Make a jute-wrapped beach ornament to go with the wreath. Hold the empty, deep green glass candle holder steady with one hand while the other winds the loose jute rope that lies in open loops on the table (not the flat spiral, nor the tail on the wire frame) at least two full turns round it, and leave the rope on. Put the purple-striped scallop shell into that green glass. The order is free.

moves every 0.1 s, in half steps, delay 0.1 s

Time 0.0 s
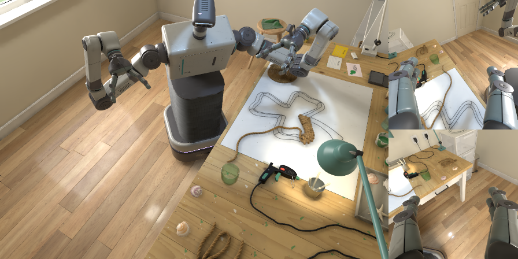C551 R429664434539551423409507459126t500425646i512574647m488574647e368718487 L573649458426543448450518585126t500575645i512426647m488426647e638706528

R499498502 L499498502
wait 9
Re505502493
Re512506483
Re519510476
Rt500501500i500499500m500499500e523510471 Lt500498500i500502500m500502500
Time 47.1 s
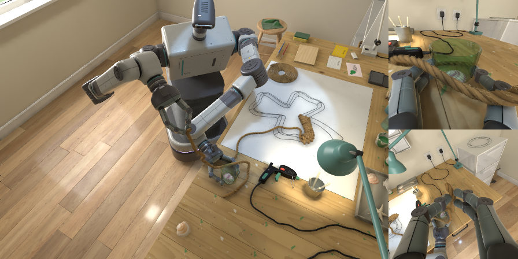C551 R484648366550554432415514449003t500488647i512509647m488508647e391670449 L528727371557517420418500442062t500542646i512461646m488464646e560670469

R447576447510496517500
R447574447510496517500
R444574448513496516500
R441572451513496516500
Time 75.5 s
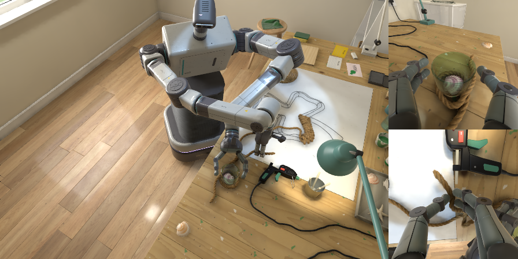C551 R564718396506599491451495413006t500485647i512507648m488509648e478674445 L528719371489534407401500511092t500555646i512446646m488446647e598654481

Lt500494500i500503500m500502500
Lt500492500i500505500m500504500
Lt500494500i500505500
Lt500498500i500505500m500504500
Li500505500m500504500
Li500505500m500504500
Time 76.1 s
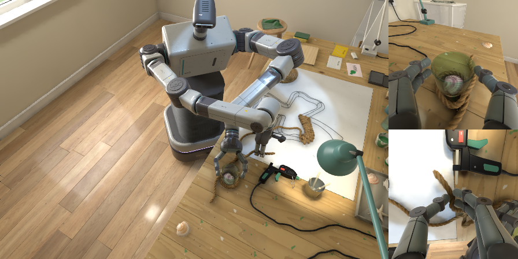C551 R564718396506599491451495413006t500485647i512507648m488509648e478674445 L528719371489534407401500511080t500548646i512452646m488450647e598654481

Lt500498500i500505500m500505500
Lt500497500i500505500m500505500
Lt500497500i500505500m500505500
Lt500497500i500505500m500505500
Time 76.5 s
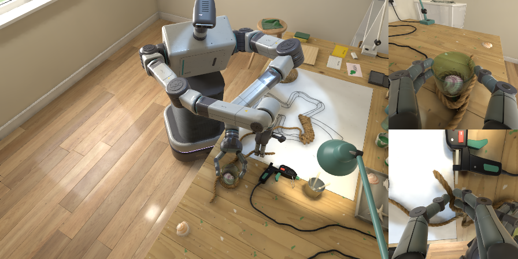C551 R564718396506599491451495413006t500485647i512507648m488509648e478674445 L528719371489534407401500511073t500547646i512457646m488456647e598654481

Lt500497500i500501500m500505500
Lt500496500m500505500
Lt500497500i500503500m500502500
Lt500491499i500508499m500506499
Lt500485499i500513499m500511499
Lt500484498m500512498
Lt500483498i500514499m500514499
Lm500514498
Li500514498
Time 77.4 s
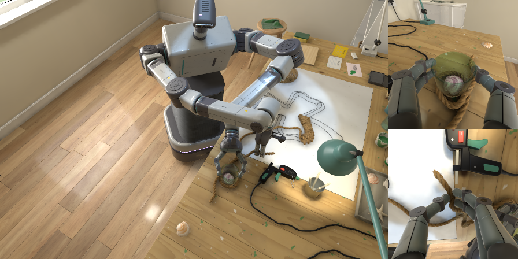C551 R564718396506599491451495413006t500485647i512507648m488509648e478674445 L528719371489534407401500511066t500543645i512461646m488460647e598654481

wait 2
R506492507502496494500
R515486511502490490500
R526482516503482484500
R533478519504476480500
R537476516506472476500
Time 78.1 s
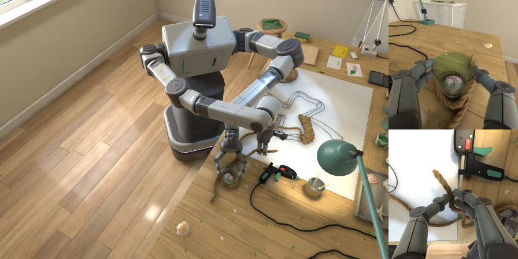C551 R568716398515599494459500409006t500485647i512507648m488509648e477675445 L528719371489534407401500511066t500543645i512461646m488460647e598654481

R535476511507470475500
R532478503507470473500
R527478494505474474500
R523478482499494478500
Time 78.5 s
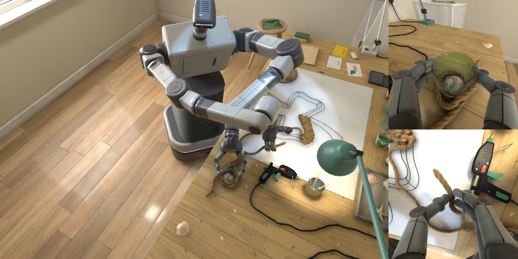C551 R576712399532595503479511403006t500485647i512507648m488509648e479676446 L528719371489534407401500511065t500543645i512461646m488460647e598654481

R517480470493516482500
R507480453487532484500
R499484441487536486500
R493484431487536486500
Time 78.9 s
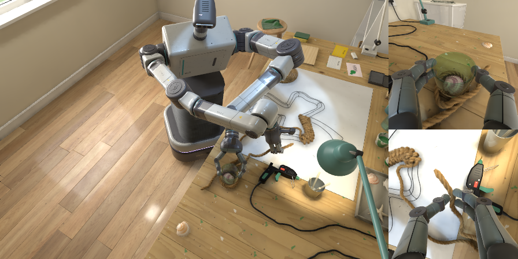C551 R580708390543590494469508405006t500485647i512507648m488509648e477676444 L528719371489534407401500511065t500543645i512461646m488460647e598654481

R485490428487536486500
R479494428489536484500
R475500432491536485500
R470504437497536486500
